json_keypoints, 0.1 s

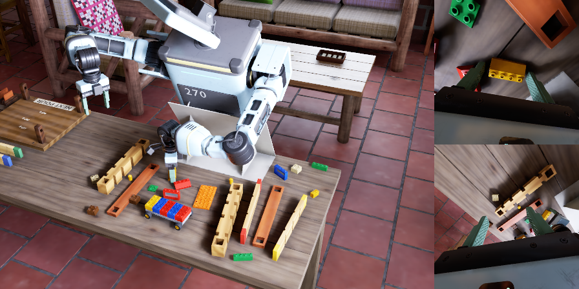R 385 -335 309, 1 -2 -100, -88 47 -2, 75. L 310 -70 17, -1 -1 -100, -89 -46 1, 82. Base. Camera 1609 740 1244, -74 -34 -58, -41 91 -2
{"right": {"points": [384.3, -332.5, 429.4, 427.1, -357.5, 310.4, 343.5, -313.5, 308.6]}, "left": {"points": [311.1, -69.3, 137.5, 264.9, -93.6, 17.9, 355.7, -46.7, 17.0]}, "base": [0.0, 0.0, 0.000]}

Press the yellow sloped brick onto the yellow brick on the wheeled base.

{"right": {"points": [384.3, -332.5, 429.3, 427.1, -357.5, 310.2, 343.5, -313.5, 308.4]}, "left": {"points": [310.5, -68.3, 137.2, 282.6, -84.2, 17.5, 337.9, -55.7, 17.0]}}
